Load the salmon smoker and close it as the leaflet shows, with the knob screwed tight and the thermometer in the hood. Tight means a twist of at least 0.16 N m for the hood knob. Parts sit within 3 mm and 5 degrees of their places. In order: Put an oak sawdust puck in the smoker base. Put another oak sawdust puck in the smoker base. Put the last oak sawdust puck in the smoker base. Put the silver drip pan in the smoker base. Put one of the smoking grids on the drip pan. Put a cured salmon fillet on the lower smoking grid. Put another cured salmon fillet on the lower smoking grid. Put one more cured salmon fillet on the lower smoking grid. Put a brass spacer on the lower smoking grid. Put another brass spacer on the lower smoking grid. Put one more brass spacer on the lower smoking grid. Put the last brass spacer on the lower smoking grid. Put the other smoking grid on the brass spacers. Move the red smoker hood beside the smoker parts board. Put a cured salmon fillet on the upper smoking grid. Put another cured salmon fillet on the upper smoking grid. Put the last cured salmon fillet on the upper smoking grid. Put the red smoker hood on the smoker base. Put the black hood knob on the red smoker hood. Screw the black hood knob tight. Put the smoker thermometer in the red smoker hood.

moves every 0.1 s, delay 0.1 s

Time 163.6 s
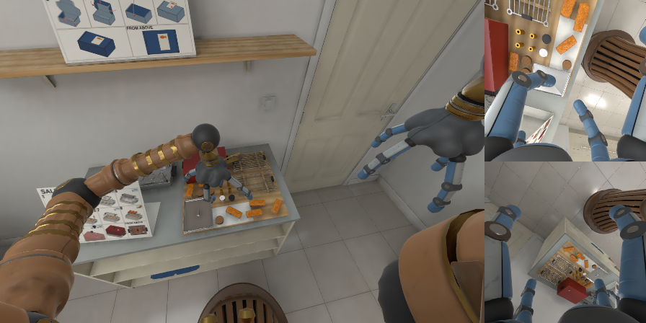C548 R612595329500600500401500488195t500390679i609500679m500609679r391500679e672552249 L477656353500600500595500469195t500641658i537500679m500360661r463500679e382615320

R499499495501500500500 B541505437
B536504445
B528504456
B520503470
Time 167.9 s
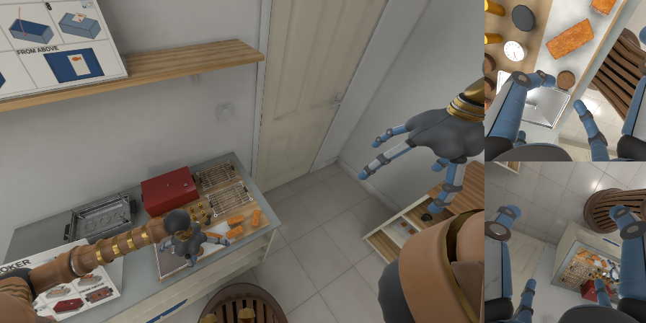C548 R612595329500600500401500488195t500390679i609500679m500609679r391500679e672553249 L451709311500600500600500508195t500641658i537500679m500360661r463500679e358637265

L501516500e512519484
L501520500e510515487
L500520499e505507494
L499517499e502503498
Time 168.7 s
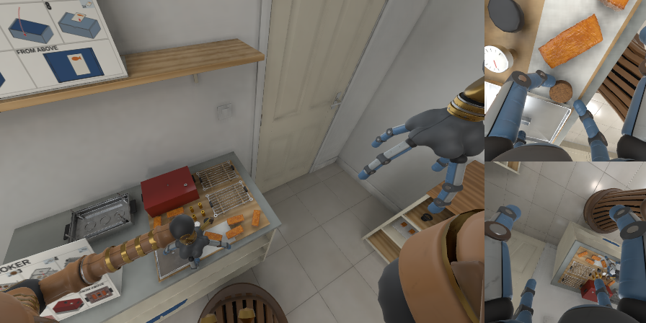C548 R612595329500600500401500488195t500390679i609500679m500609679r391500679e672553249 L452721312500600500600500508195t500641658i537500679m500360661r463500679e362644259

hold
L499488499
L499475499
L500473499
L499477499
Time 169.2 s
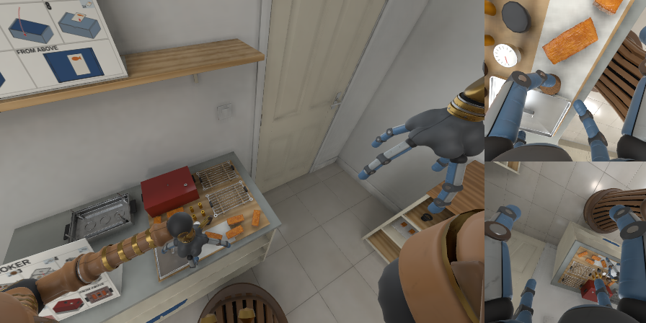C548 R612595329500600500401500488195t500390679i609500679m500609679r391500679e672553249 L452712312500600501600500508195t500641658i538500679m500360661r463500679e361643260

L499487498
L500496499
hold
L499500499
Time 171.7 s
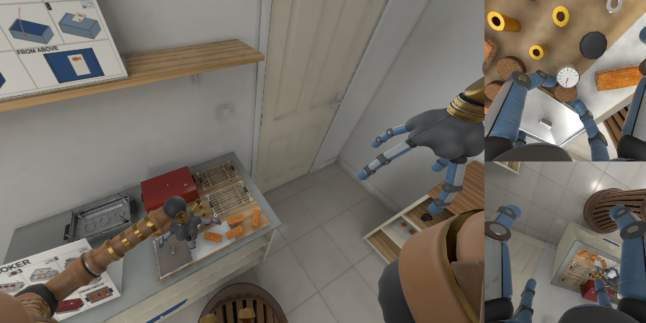C548 R612595329500600500401500488195t500390679i609500679m500609679r391500679e672553249 L442721329500600500593500538195t500641658i538500679m500360661r463500679e367649257

L500500499500500500500
Lr499500501
L499500499r504500501
Li496500501
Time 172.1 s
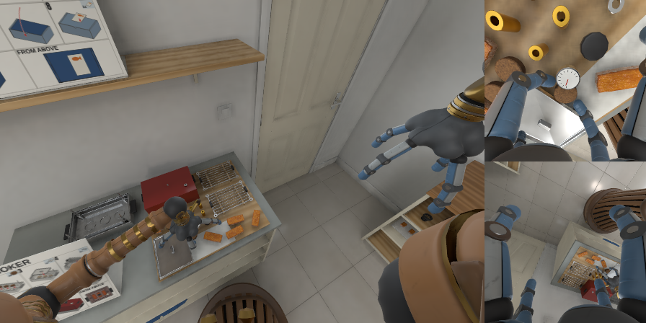C548 R612595329500600500401500488195t500390679i609500679m500609679r391500679e672553249 L442721329500600500592500538195t500641658i537500679m500360661r463500679e367650256

hold
hold
Li496500501
Lr501500500
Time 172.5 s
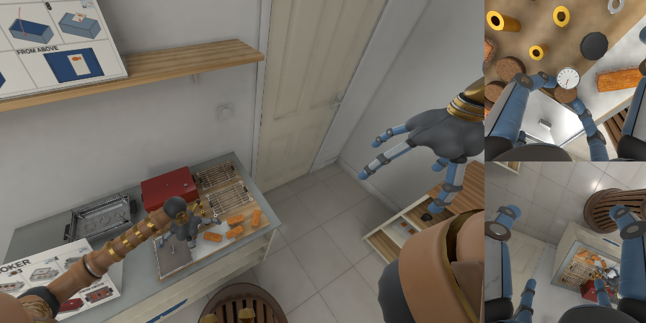C548 R612595329500600500401500488195t500390679i609500679m500609679r391500679e672553249 L441720330500600500592500538195t500641658i533500680m500360661r467500680e367650256

Li496500500r501500500
Li496500500
hold
hold
L499490498
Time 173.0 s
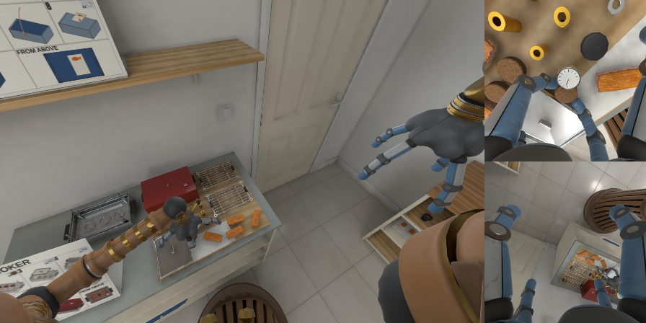C548 R612595329500600500401500488195t500390679i609500679m500609679r391500679e672553249 L441720330500600501592500538195t500641658i530500680m500360661r468500679e367649256

L497477499i498500500
L490466501500502500500
L480462502500505500500e483483504
L467469504499507500500e476476500
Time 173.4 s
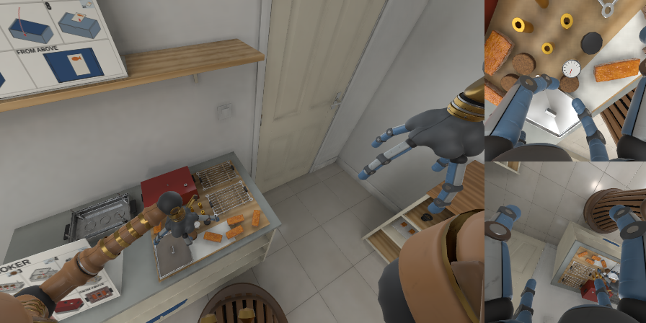C548 R612595329500600500401500488195t500390679i609500679m500609679r391500679e672553249 L439709330500600501593500536195t500641658i528500680m500360661r468500679e365648256

L456479506499509500500e474473493
L450488507500511500500e474472488
L448493507500511500500e475472486
L449494507500511500500e478473487
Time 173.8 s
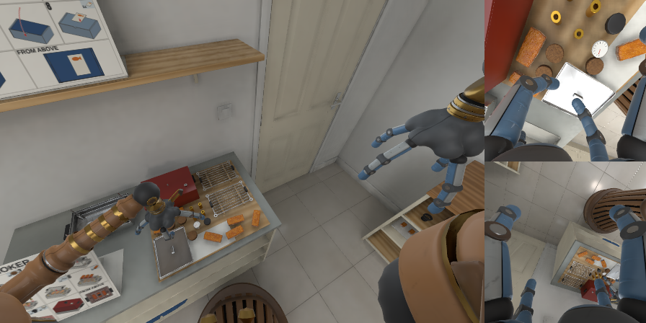C548 R612595329500600500401500488195t500390679i609500679m500609679r391500679e672553249 L419701333500600500598500521195t500641658i528500680m500360661r468500679e354636253

L449494508500511500500e481474487
L449494508500510500500e483475488
L449494507500510500500e484475489
L449494507500511500500e486476491
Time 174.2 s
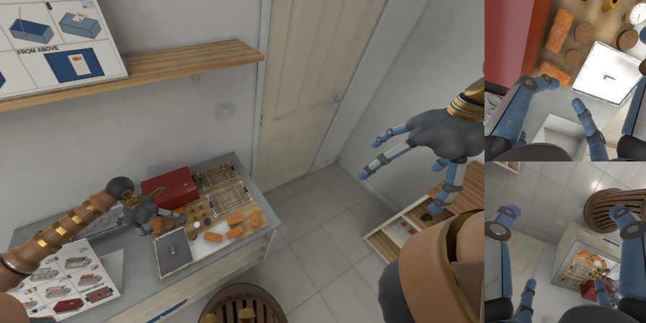C548 R612595329500600500401500488195t500390679i609500679m500609679r391500679e672553249 L397698337500600500600500505195t500641658i528500680m500360661r468500679e345624247

L449494507500511500500e488478492
L450494507500510500500e489479493
L450494507501510500500e490479495
L450494507501511501500
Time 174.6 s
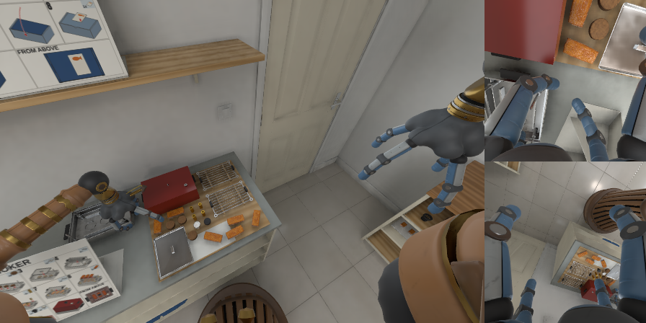C548 R612595329500600500401500488195t500390679i609500679m500609679r391500679e673553249 L374696341501600500599499487195t500641658i528500680m500360661r468500679e340614243

L449494507500511501500
L450494507500510500500
L450494507501510500500e494484503
L450494507501511501500e495485505
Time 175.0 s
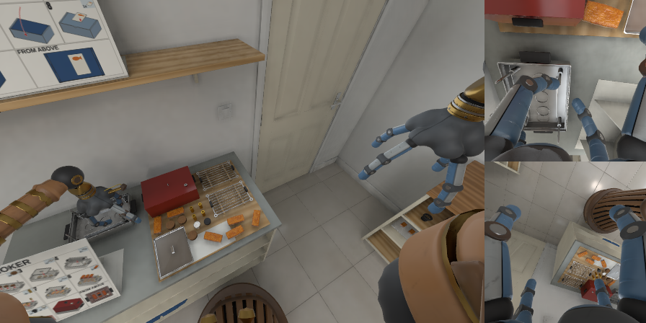C548 R612595329500600500401500488195t500390679i609500679m500609679r391500679e673553249 L352694344501600500596499471195t500641658i528500680m500360661r468500679e337606242

L450496507500511501500e496487508
L452505507500510501500e499494511
L456515507501509501500e501500512
L467527505501507501500
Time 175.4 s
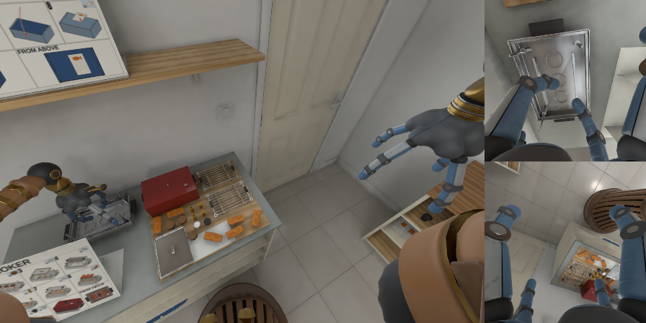C548 R612595329500600500401500488195t500390679i609500679m500609679r391500679e673553249 L330695348501600499589499455195t500641658i528500680m500360661r468500679e335601246

L479535502501505501500
L490532501
L497523499
L501512499500500502500
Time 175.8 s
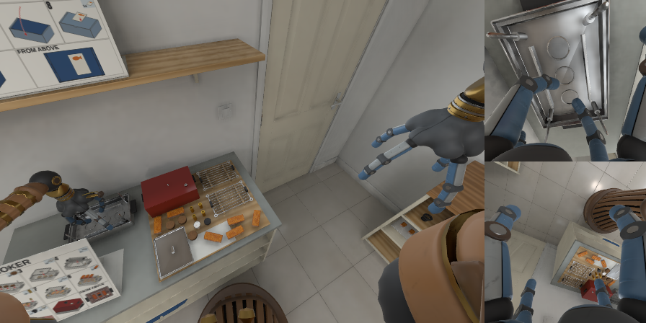C548 R612595329500600500401500488195t500390679i609500679m500609679r391500679e673553248 L321708349501600500586499450195t500641658i528500680m500360661r468500679e338607250

hold
hold
hold
hold
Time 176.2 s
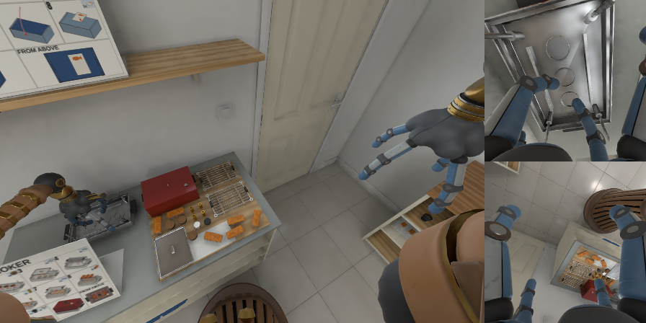C548 R612595329500600500401500488195t500390679i609500679m500609679r391500679e673553249 L321710349500600500586500449195t500641658i528500680m500360661r468500679e338608251

hold
L501499499
L502499499
hold
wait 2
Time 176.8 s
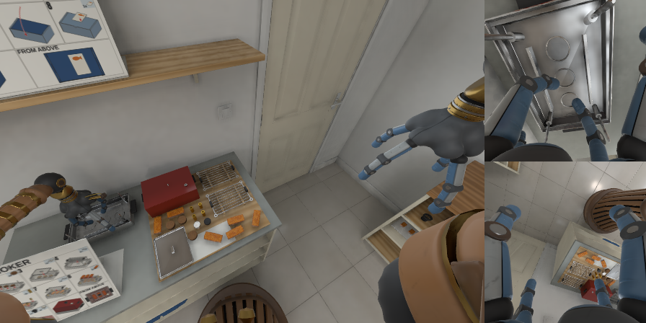C548 R612595329500600500401500488195t500390679i609500679m500609679r391500679e673553249 L322710349500600500586500449195t500641658i528500680m500360661r468500679e338608251

Li504500500r496500500
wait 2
Li504500500r497500500
Li504500500
hold
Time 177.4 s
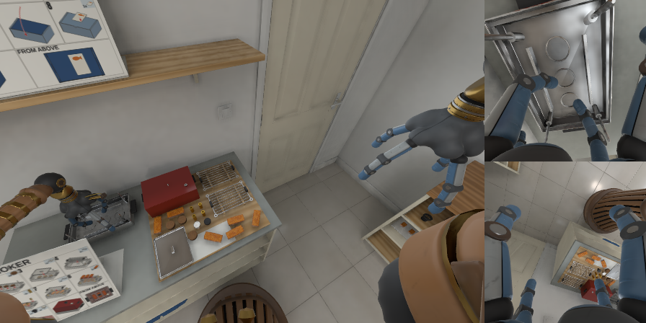C548 R612595329500600500401500488195t500390679i609500679m500609679r391500679e673553249 L322710349500600500586500449195t500641658i532500680m500360661r464500679e338608251

Li504500500
hold
Li502500499
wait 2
L501487499e497491500
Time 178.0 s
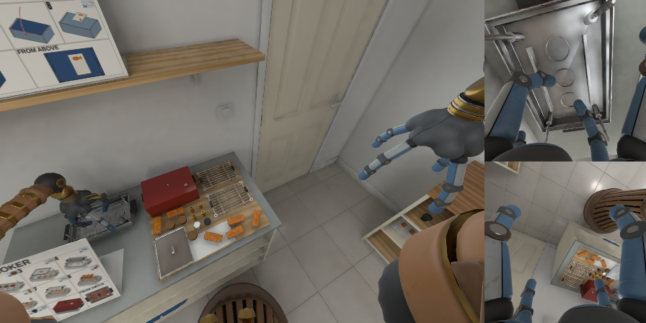C548 R612595329500600500401500488195t500390679i609500679m500609679r391500679e673553249 L322710349500600500586500449195t500641658i537500679m500360661r463500679e338608251

L503474499e494485497
L512464497500497500500e493484492
L526463494500494499500e494486489
L538473492500491499500e497493489
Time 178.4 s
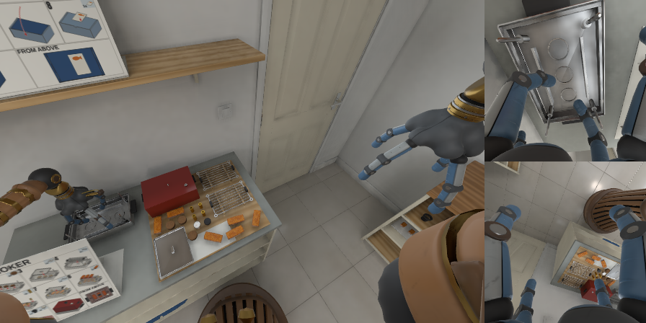C548 R612595329500600500401500488195t500390679i609500679m500609679r391500679e673553248 L326698349499600500588501452195t500641658i537500679m500360661r463500679e336601246

L548486492500488499500e500502491
L553496491500487499500e502508494
L554500491499488500500
L554501490499488499500
